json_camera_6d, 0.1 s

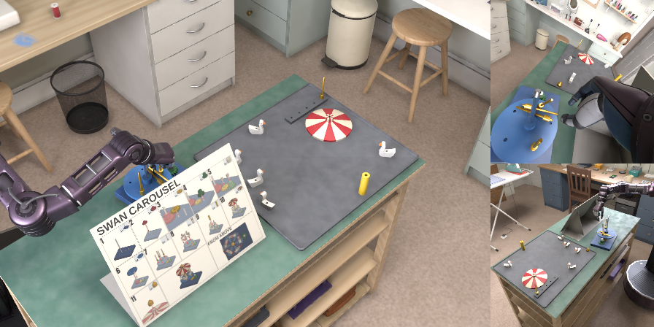R -233 0 1657, -13 50 86, 85 -40 36, 10, tips 13 23 105, 13 56 106, 5 36 63, -8 34 56, -17 33 50. Base. Camera 2197, 0 -68 -74
{"arm": {"position": [-0.233, 0.000, 1.657], "rotation": [-0.518, -0.771, 0.371, 0.846, -0.396, 0.357], "gripper": 0.010, "thumb": [0.013, 0.023, 0.105], "index": [0.013, 0.056, 0.106], "middle": [0.005, 0.036, 0.063], "ring": [-0.008, 0.034, 0.056], "little": [-0.017, 0.033, 0.050]}, "base": [0.000, 0.000, 0.000]}

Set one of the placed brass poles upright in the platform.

{"arm": {"position": [-0.235, 0.020, 1.697], "rotation": [-0.520, -0.769, 0.371, 0.844, -0.397, 0.361], "gripper": 0.011, "thumb": [0.013, 0.023, 0.105], "index": [0.013, 0.056, 0.106], "middle": [0.004, 0.037, 0.062], "ring": [-0.008, 0.034, 0.056], "little": [-0.018, 0.033, 0.050]}, "base": [0.000, 0.000, 0.000]}
